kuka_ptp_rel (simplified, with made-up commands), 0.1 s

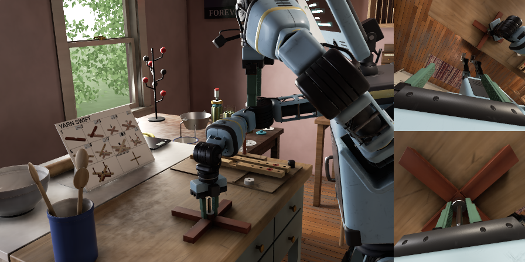R joints 93 -6 -103 62 -89 77 -63, 470 75 34, 0 -2 -100, -75 -66 1, 31. L joints 150 53 -97 105 131 -114 60, 306 272 465, 0 0 -100, 0 -100 0, 110. Torso joints 514. Base. Camera 212 1215 645, 24 -93 -27, -97 -24 -3

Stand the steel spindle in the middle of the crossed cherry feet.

R: GRIP(0.0)
